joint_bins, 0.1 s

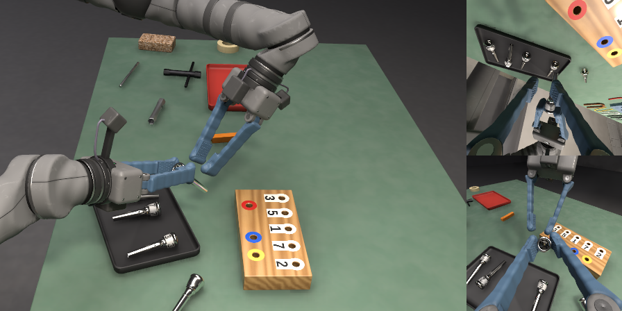R joints 43 52 -64 119 50 -26 12, 548 -47 156, 56 76 -33, 83 -52 19, 21. L joints 76 7 -68 43 148 -130 127, 581 14 140, -46 -37 -81, 66 -75 -3, 23. Camera 720 -810 708, -9 83 -55, 99 15 6

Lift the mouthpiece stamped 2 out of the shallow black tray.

145 119 119 114 151 113 125 1 124 137 126 155 115 136 133 48
